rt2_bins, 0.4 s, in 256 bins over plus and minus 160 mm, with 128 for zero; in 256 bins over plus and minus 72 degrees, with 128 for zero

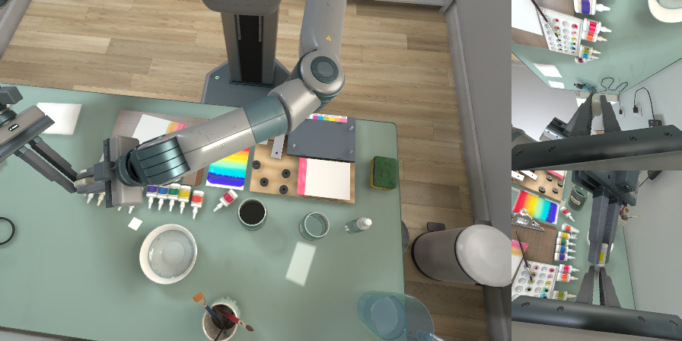R 754 -280 206, 44 52 -74, 89 -16 42, 11. L 754 -247 220, 11 -84 -53, 96 23 -18, 19. Base. Camera 863 145 770, -31 -5 -95, -12 99 -1

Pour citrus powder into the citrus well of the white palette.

0 128 128 128 128 128 128 248 128 128 129 129 122 124 176 128 128 128
